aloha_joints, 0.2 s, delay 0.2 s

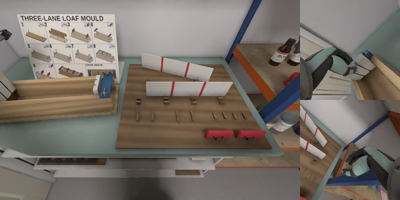R joints 124 106 -93 111 116 -88 67, 480 -400 282, 0 0 -100, 99 -17 0, 21, tips 13 22 105, 20 56 105, 6 56 105. L joints 96 85 -88 80 108 -123 149, 523 556 163, -2 9 -100, 8 -99 -9, 11, tips 13 -28 105, 18 -52 105, 4 -52 105. Torso joints 210. Base. Head 0 40. Camera 163 0 468, 65 0 -76, 0 -100 0
[1.680, 1.486, -1.540, 1.399, 1.885, -2.139, 2.607, 0.14, 0.013, -0.028, 0.105, 0.018, -0.052, 0.105, 0.004, -0.052, 0.105, 2.158, 1.853, -1.616, 1.934, 2.017, -1.528, 1.168, 0.26, 0.013, 0.022, 0.105, 0.020, 0.056, 0.105, 0.006, 0.056, 0.105, 0.210, 0.000, 0.000, 0.000, 0.000, 0.699]

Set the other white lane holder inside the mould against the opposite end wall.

[1.599, 1.476, -1.548, 1.419, 1.817, -2.035, 2.629, 0.00, 0.014, -0.040, 0.101, 0.017, -0.044, 0.103, 0.004, -0.047, 0.103, 2.158, 1.855, -1.616, 1.935, 2.017, -1.528, 1.168, 0.26, 0.013, 0.022, 0.105, 0.020, 0.056, 0.105, 0.006, 0.057, 0.105, 0.210, 0.000, 0.000, 0.000, -0.001, 0.699]
